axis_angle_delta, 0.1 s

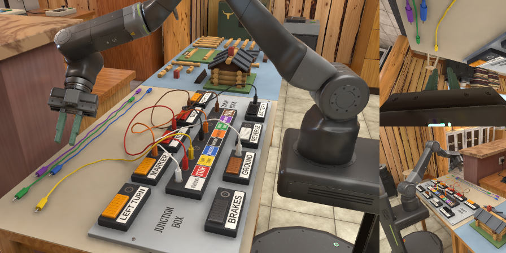R 673 288 130, -12 74 -66, -92 -33 -21, 21. Base. Camera 181 868 532, 26 -85 -46, -95 -30 0

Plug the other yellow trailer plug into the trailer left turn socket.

position: 2.1 2.0 -2.9; rotation: -0.05 0.81 -0.59 12.8
base: 0.0 0.0 0.0
